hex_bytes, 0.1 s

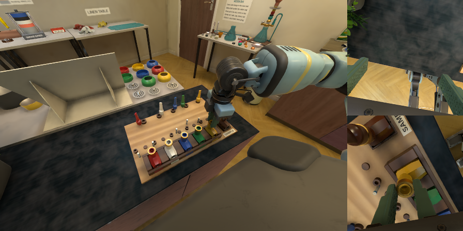R 157 367 299, 0 100 0, 15 0 -99, 25. L -375 205 40, 0 100 0, 88 0 48, 110. Base. Head -29 48. Camera 467, 0 74 67, 100 0 0

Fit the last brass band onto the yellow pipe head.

802801823800800800FF6800800800800800800000800800800800800
